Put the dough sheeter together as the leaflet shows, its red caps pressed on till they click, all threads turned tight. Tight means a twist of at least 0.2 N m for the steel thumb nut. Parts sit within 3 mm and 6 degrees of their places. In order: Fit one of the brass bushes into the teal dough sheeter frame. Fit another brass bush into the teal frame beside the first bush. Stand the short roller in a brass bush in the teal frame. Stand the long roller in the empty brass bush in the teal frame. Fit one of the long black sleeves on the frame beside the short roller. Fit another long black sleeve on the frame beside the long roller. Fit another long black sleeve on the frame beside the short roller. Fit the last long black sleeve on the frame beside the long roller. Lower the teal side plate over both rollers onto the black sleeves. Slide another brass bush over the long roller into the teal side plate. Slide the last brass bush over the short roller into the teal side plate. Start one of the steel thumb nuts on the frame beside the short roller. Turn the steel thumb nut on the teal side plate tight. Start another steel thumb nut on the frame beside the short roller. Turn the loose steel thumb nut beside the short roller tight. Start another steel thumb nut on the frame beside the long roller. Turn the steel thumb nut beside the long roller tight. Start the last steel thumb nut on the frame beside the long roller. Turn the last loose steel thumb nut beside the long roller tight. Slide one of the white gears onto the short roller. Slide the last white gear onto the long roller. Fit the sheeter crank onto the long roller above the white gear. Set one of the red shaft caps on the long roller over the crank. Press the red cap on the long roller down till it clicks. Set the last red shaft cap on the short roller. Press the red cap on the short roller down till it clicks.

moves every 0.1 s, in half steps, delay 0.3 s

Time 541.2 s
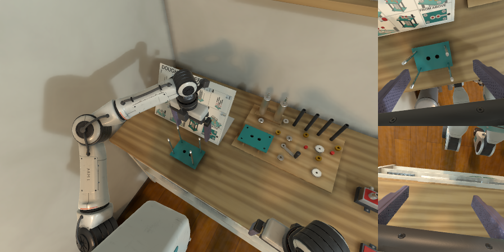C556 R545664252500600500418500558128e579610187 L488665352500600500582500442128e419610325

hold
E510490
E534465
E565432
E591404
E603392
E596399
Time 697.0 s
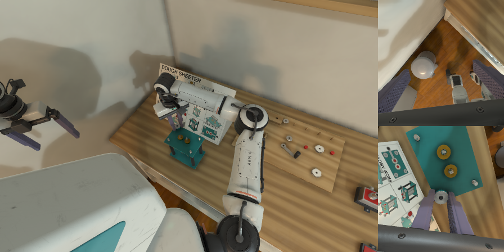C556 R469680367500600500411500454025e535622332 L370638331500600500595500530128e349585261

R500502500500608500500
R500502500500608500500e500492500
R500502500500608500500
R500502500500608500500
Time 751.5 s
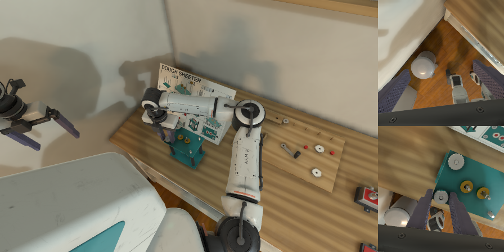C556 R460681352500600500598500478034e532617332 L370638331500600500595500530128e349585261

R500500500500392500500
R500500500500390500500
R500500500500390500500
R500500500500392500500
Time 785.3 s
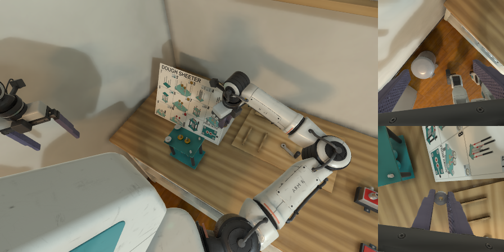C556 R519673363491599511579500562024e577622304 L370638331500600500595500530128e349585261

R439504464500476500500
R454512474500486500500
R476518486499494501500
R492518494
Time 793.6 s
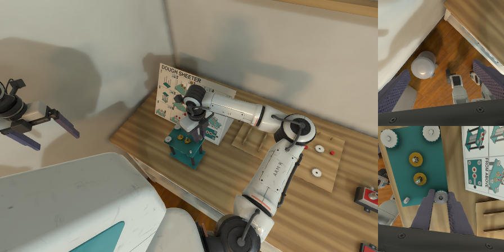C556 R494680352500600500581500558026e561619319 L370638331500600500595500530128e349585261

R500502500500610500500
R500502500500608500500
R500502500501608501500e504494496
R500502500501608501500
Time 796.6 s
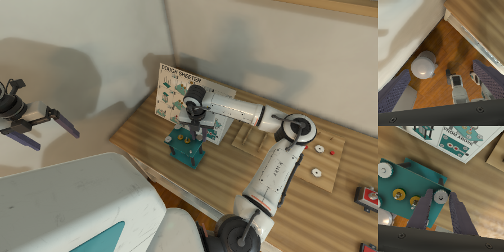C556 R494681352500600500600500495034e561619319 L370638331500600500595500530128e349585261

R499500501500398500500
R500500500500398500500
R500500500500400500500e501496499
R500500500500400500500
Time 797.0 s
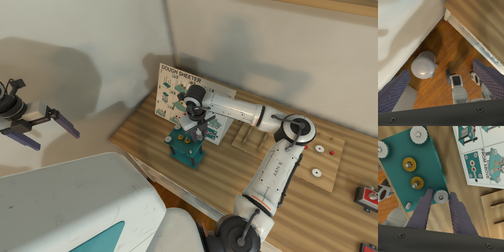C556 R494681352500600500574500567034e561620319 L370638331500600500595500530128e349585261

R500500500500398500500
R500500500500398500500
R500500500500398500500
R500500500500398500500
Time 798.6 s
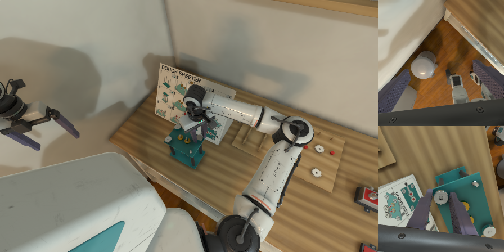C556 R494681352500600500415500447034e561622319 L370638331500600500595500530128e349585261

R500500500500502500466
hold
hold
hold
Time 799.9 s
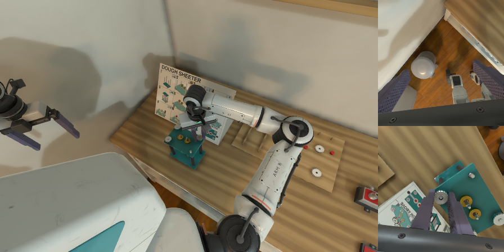C556 R494681352500600500401500486026e561622320 L370638331500600500595500530128e349585261

R500500500500608500500e503492497
R500500500500608500500
R500500500500608500500
R500500500500608500500
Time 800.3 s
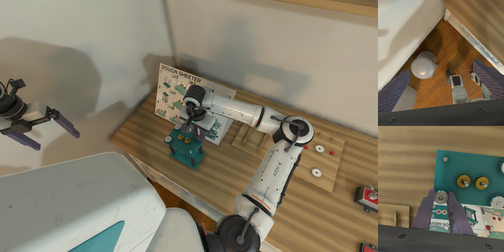C556 R494681352500600500424500565026e561622319 L370638331500600500595500530128e349585261

R500500500500608500500
R500500500500608500500e503492497
R500500500500610500500
R500500500500610500500
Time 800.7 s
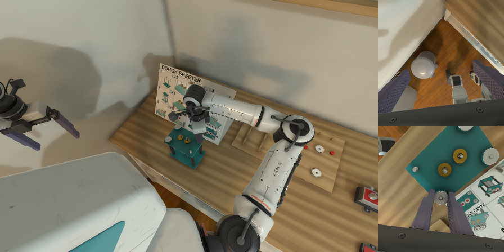C556 R494681352500600500507500600026e561621319 L370638331500600500595500530128e349585261

R500500500500608500500
R500500500500608500500
R500500500500608500500e503492497
R500500500500608500500
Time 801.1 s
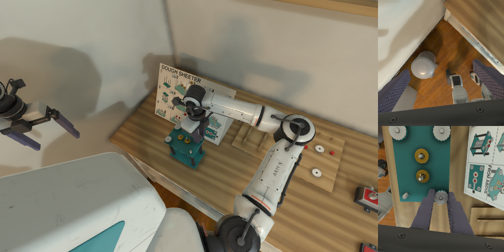C556 R494681352500600500579500562026e561620319 L370638331500600500595500530128e349585261

R500500500500608500500
R500500500500608500500
R500500500500610500500
R500500500500610500500e503494497
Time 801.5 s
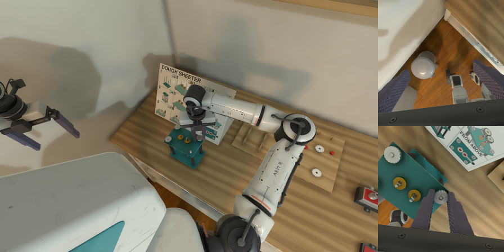C556 R494681352500600500600500494026e561619319 L370638331500600500595500530128e349585261

R500500500500608500500
R500500500500608500500
R500500500500608500500
R500500500500600500500e503492497
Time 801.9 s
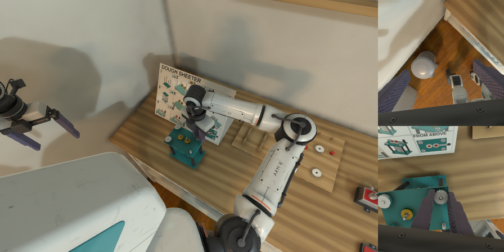C556 R494681352500600500562500421026e561618319 L370638331500600500595500530128e349585261

R500500500500562500500
R500500500500522500500
hold
hold
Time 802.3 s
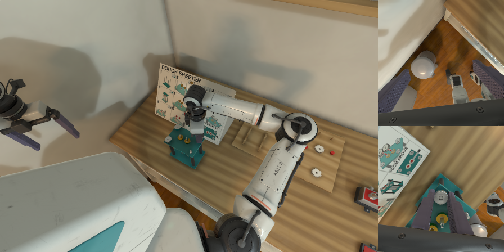C556 R494681352500600500491500400026e561617319 L370638331500600500595500530128e349585261

R500500500500500500510
R500500500500500500508
hold
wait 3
R500500500500492500500
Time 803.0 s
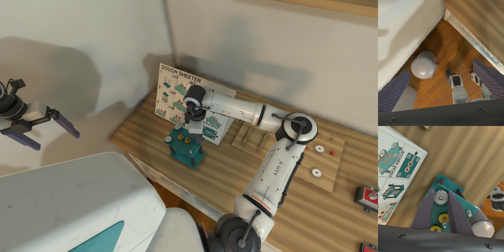C556 R494681352500600500487500401034e561617319 L370638331500600500595500530128e349585261

R500500500500456500500
R500500500500418500500
R500500500500404500500
R500500500500400500500
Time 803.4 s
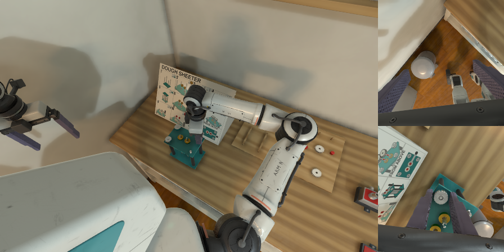C556 R494681352500600500489500401034e561617319 L370638331500600500595500530128e349585261

R500500500501400499500e500500500
R500500500501400499500
R500500500500398500500
R500500500500398500500
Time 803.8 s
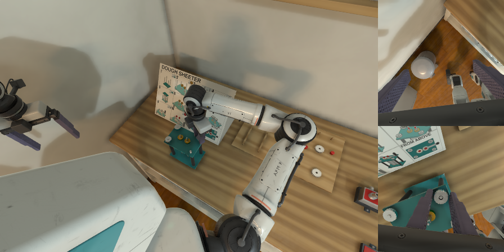C556 R494681352500600500563500422034e561618319 L370638331500600500595500530128e349585261

R501500501500400500500e501498499
R500500500500400500500
R500500500500400500500
R500500500500400500500
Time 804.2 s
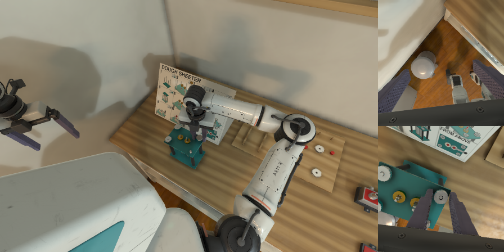C556 R494681352500600500598500479034e561619319 L370638331500600500595500530128e349585261

R500500500500400500500
R500500500500400500500
R500500500500398500500e501498499
R500500500500398500500
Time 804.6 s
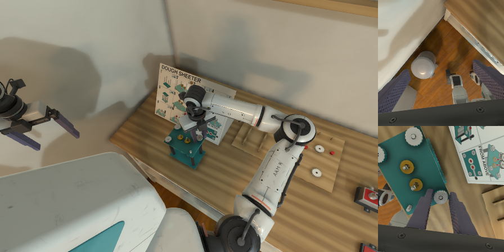C556 R494681352500600500585500553034e561620319 L370638331500600500595500530128e349585261

R500500500500400500500
R500500500500400500500
R500500500500400500500
R500500500499400499500e499498501
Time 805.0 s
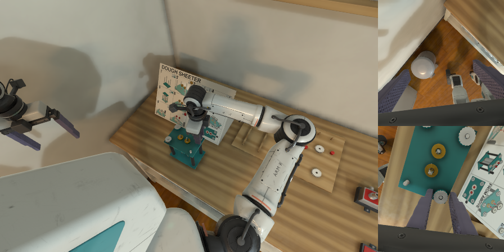C556 R494681352500600500522500597034e561620319 L370638331500600500595500530128e349585261

R500500500500400497500
R500500500500400500500
R500502500500398500500
R500500500500398500500
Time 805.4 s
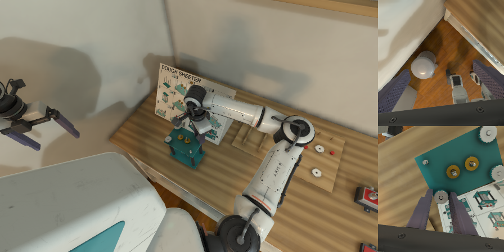C556 R494681352500600500448500585034e561621319 L370638331500600500595500530128e349585261

R500498500500400500500e501496499
R500500500500400500500
R500500500500400500500
R500500500501406499500
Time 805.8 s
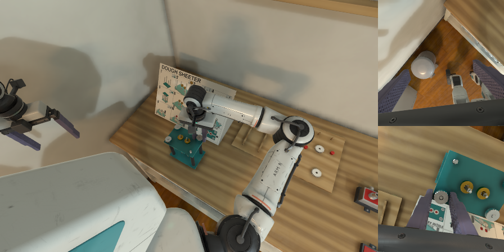C556 R494681352500600500401500515034e561621319 L370638331500600500595500530128e349585261

R500500500501442499500
hold
R500500500500498500500
hold
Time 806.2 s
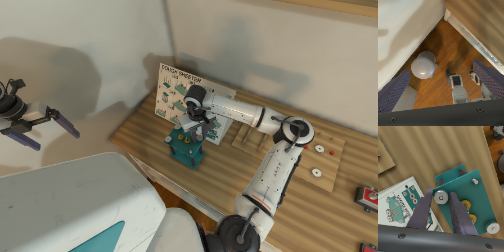C556 R494681352500600500413500451034e561622319 L370638331500600500595500530128e349585261

R500500500500500500466
hold
hold
hold
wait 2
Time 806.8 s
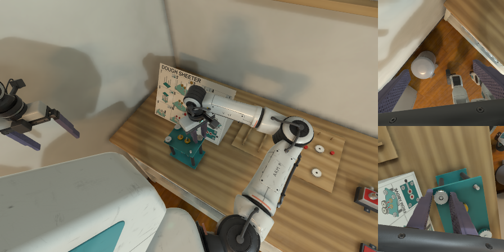C556 R494681352500600500417500444034e561622319 L370638331500600500595500530128e349585261

R500500500500508500500
R500500500500546500500
R500500500500588500500
R500500500499606501500e503492497
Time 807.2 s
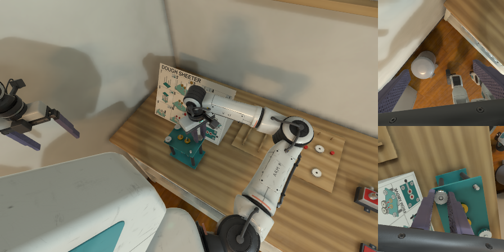C556 R494681352500600500416500446025e561622319 L370638331500600500595500530128e349585261

R500500500499608501500
R500500500500608500500
R501500501500608500500
R501500501500608500500
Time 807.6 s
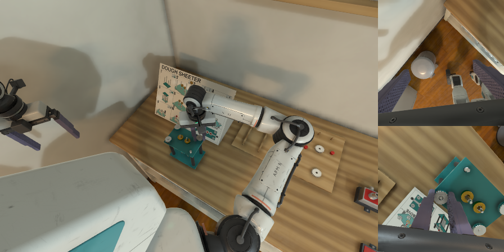C556 R494681352500600500401500517025e561621319 L370638331500600500595500530128e349585261

R501500501500610500500e503492497
R501500501500610500500
R501500501500608500500
R500500500500608500500
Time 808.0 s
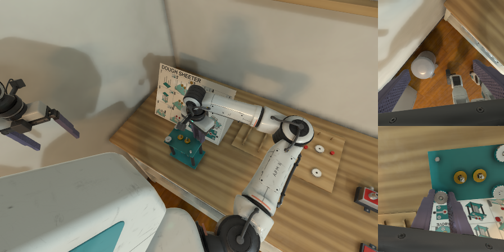C556 R494681352500600500447500585025e561621319 L370638331500600500595500530128e349585261

R500500500500608500500
R500500500500608500500e503492497
R500500500500610500500
R499500501500610500500
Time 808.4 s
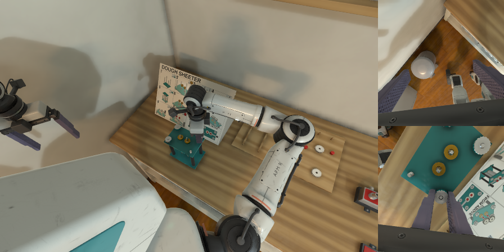C556 R494681352500600500517500599024e561621319 L370638331500600500595500530128e349585261

R499500501500608500500
R499500501500608500500
R500500500500608500500e503494497
R501500501500608500500
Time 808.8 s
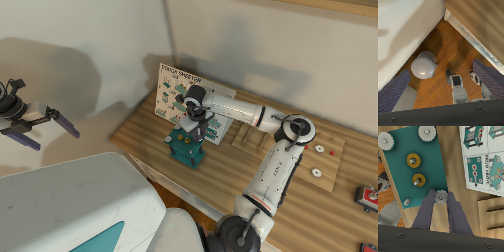C556 R494681352500600500585500553024e561620319 L370638331500600500595500530128e349585261

R501500501500608500500
R501500501500610500500
R501500501500610500500e497490500
R501500501500608500500
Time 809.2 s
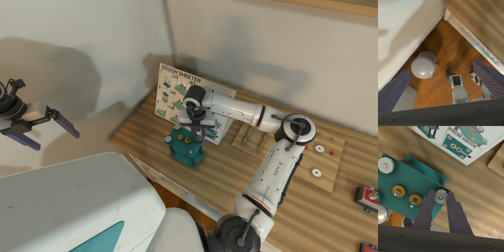C556 R494681352500600500593500464024e561619319 L370638331500600500595500530128e349585261

R501500501500608500500
R501500501500608500500
R501500501500602500500
R503500500500562500500
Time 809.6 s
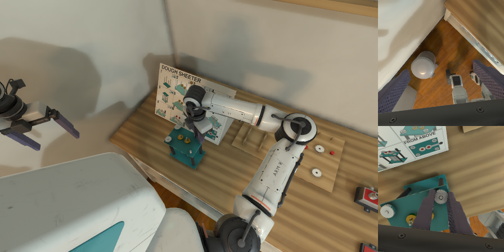C556 R494681352500600500545500411024e561618319 L370638331500600500595500530128e349585261

R503500500500520500500
hold
hold
R501500499500500500510
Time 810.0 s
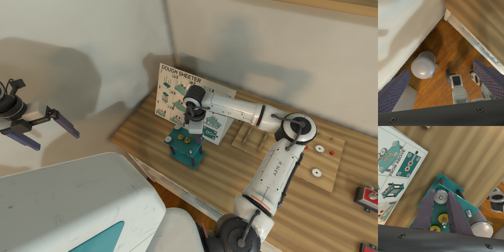C556 R494681352500600500488500401024e561618319 L370638331500600500595500530128e349585261

hold
hold
hold
R500500500500474500500
R499500501500430500500e500498500
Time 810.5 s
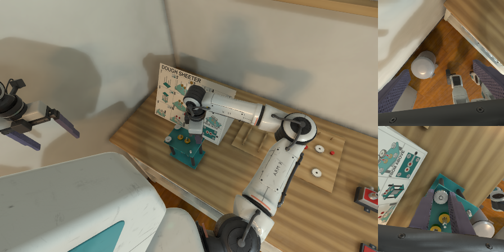C556 R494681352500600500487500401034e561618319 L370638331500600500595500530128e349585261

R500500500500402500500
R500500500500392500500
R500500500500390500500
R500500500500392500500e500500500
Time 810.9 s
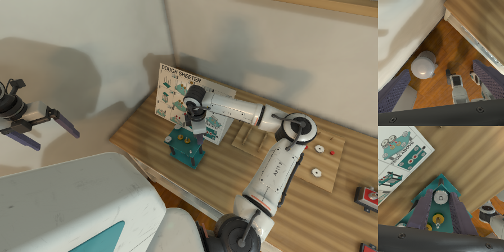C556 R494681352500600500532500405034e561618319 L370638331500600500595500530128e349585261

R500500500500392500500
R500500500500392500500
R500502500500392500500
R500500500501392501500e501500499
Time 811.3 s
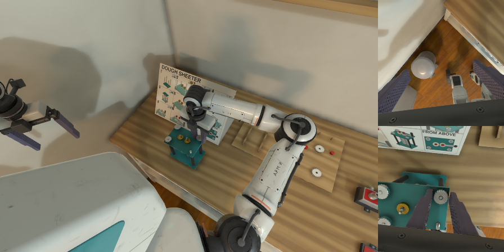C556 R494681352500600500587500451034e561618319 L370638331500600500595500530128e349585261

R500500500500392500500
R500500500501392499500
R500500500500392500500
R500500500500392500500
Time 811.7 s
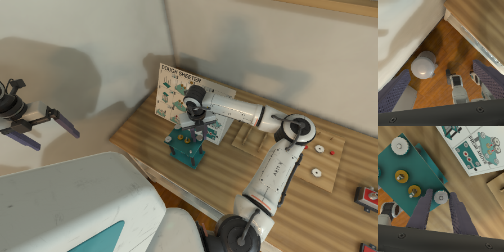C556 R494681352500600500595500531034e561619319 L370638331500600500595500530128e349585261

R500500500500392500500e501498499
R500500500500390500500
R500500500500392500500
R500500500500392500500
